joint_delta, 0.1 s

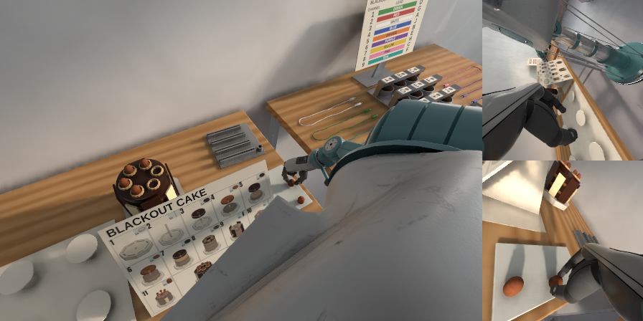R joints -19 46 2 59 108 -38 -85, 248 -532 879, 0 0 -100, 93 36 0, 9, tips 15 29 124, 15 61 125, 6 44 74. L joints -22 53 35 87 103 -93 -130, 289 501 1122, 48 -10 -87, 17 98 -2, 24, tips 15 -20 124, 15 -74 126, 7 -43 74. Torso joints 559. Base. Head -48 52. Camera 66 -56 1609, 41 -46 -79, -74 -67 0

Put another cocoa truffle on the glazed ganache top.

R483517492524515513514491t501510497i501492497m500500498 L499500502502501499501501t500500500m500500500 T499 B500500500
